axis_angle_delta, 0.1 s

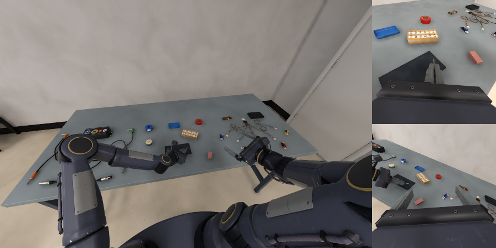R 361 -347 1075, 91 23 -34, 34 -89 31, 110. L 499 -123 887, 58 -61 -54, -73 -69 0, 2. Camera 53 -22 1540, 71 -18 -68, -25 -97 0

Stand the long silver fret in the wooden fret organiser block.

right position: 0.0 0.0 0.0; rotation: -0.60 -0.79 -0.09 0.1
left position: 0.0 0.0 0.5; gripper: 0.5
